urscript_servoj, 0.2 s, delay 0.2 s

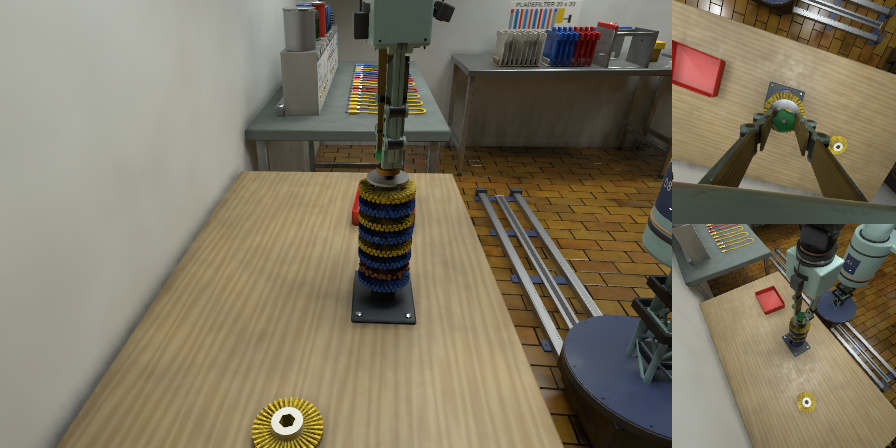R joints -20 41 87 0 52 -168, 836 299 313, 0 0 -100, -14 99 0, 43. Torso joints 157. Camera 876 1003 561, 6 -87 -49, -100 -6 -2
servoj([-0.3551, 0.7174, 1.5157, -0.0013, 0.9085, -2.9294])
rq_move(193)
set_torso([0.157])

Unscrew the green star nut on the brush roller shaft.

servoj([-0.3551, 0.7172, 1.5154, -0.0012, 0.9087, -2.9280])
rq_move(171)
